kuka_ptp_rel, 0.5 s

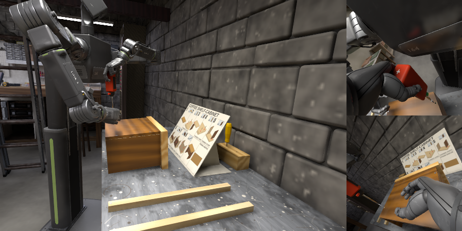R joints -51 108 -12 106 21 62 111, 283 -280 248, -47 85 -22, 88 45 -13, 30, tips 12 18 104, 18 61 105, 3 61 106, -10 62 102, -23 63 92. L joints 93 13 -85 123 118 -63 -31, 217 -80 385, -5 5 -100, 73 68 0, 30, tips 36 -19 102, 15 -66 105, 3 -57 104, -9 -36 47, -18 -35 42. Torso joints 841. Base. Camera 605 -1073 406, -6 98 -19, 100 7 5

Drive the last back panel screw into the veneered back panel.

L: PTP_REL {A1 -0.95, A2 0.01, A3 -1.14, A4 -0.15, A5 -0.93, A6 0.16, A7 -0.43}
L: GRIP(14.4)
